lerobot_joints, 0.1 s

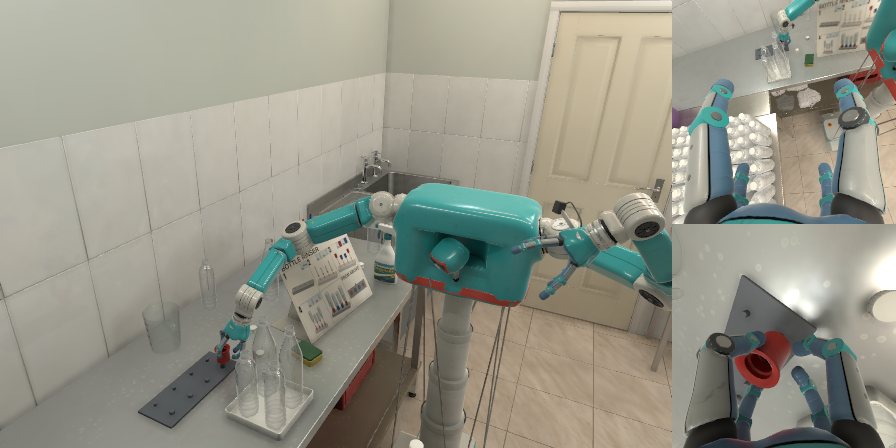R joints 32 63 -45 66 56 -63 -66, 481 -614 65, 18 -29 -94, 25 94 -24, 43, tips 0 -35 122, 21 0 119, 0 21 119, -37 0 123. L joints 73 62 -21 88 -60 96 -92, 456 227 577, 7 -74 -67, -86 -39 34, 126, tips 0 73 123, 73 0 123, 0 -73 123, -73 0 123. Torso joints 609. Base. Camera 1435 247 1041, -82 -42 -39, -46 89 1
{"right_j1.pos": 32.1, "right_j2.pos": 63.5, "right_j3.pos": -44.7, "right_j4.pos": 65.7, "right_j5.pos": 55.9, "right_j6.pos": -63.0, "right_j7.pos": -66.1, "right_grip.pos": 34, "right_thumb_x.pos": 0.0, "right_thumb_y.pos": -35.1, "right_thumb_z.pos": 122.3, "right_index_x.pos": 21.2, "right_index_y.pos": 0.0, "right_index_z.pos": 119.3, "right_middle_x.pos": 0.0, "right_middle_y.pos": 21.3, "right_middle_z.pos": 119.3, "right_ring_x.pos": -37.4, "right_ring_y.pos": 0.0, "right_ring_z.pos": 122.8, "left_j1.pos": 73.2, "left_j2.pos": 62.3, "left_j3.pos": -20.8, "left_j4.pos": 87.8, "left_j5.pos": -59.6, "left_j6.pos": 95.6, "left_j7.pos": -92.3, "left_grip.pos": 100, "left_thumb_x.pos": 0.0, "left_thumb_y.pos": 72.7, "left_thumb_z.pos": 123.1, "left_index_x.pos": 72.8, "left_index_y.pos": 0.0, "left_index_z.pos": 123.1, "left_middle_x.pos": 0.0, "left_middle_y.pos": -72.8, "left_middle_z.pos": 123.1, "left_ring_x.pos": -72.8, "left_ring_y.pos": 0.0, "left_ring_z.pos": 123.1, "t1.pos": 608.8, "forward.pos": 0.0, "left.pos": 0.0, "turn_left.pos": 0.0}

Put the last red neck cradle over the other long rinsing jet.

{"right_j1.pos": 33.0, "right_j2.pos": 68.4, "right_j3.pos": -42.8, "right_j4.pos": 72.1, "right_j5.pos": 58.3, "right_j6.pos": -68.0, "right_j7.pos": -65.2, "right_grip.pos": 38, "right_thumb_x.pos": 0.0, "right_thumb_y.pos": -32.1, "right_thumb_z.pos": 122.3, "right_index_x.pos": 30.2, "right_index_y.pos": 0.0, "right_index_z.pos": 122.3, "right_middle_x.pos": 0.0, "right_middle_y.pos": 30.3, "right_middle_z.pos": 122.3, "right_ring_x.pos": -29.4, "right_ring_y.pos": 0.0, "right_ring_z.pos": 121.8, "left_j1.pos": 73.2, "left_j2.pos": 62.4, "left_j3.pos": -20.8, "left_j4.pos": 87.8, "left_j5.pos": -59.6, "left_j6.pos": 95.6, "left_j7.pos": -92.3, "left_grip.pos": 100, "left_thumb_x.pos": 0.0, "left_thumb_y.pos": 72.7, "left_thumb_z.pos": 123.1, "left_index_x.pos": 72.8, "left_index_y.pos": 0.0, "left_index_z.pos": 123.1, "left_middle_x.pos": 0.0, "left_middle_y.pos": -72.8, "left_middle_z.pos": 123.1, "left_ring_x.pos": -72.8, "left_ring_y.pos": 0.0, "left_ring_z.pos": 123.1, "t1.pos": 608.9, "forward.pos": 0.0, "left.pos": 0.0, "turn_left.pos": 0.0}
